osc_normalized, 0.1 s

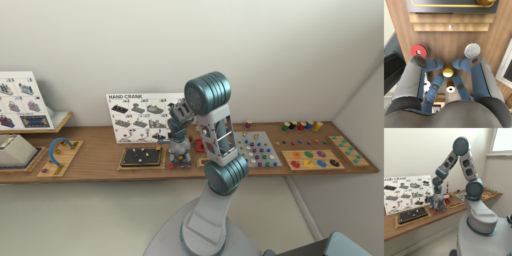R 401 -182 19, 0 0 -100, 6 -100 0, 37, tips 0 -28 157, 28 0 157, 0 28 157, -28 0 157. Base. Head -43 45. Camera -1 107 741, 52 -48 -71, -68 -73 0

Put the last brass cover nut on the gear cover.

[0.000, 0.000, 0.000, 0.000, 0.000, 0.000, 0.64, 0.000, 0.000, 0.000, 0.000, 0.000, 0.000, 0.000, 0.000, 0.000, 0.000, 0.000, 0.000, 0.000, 0.000, 0.000, 0.000, 0.000]
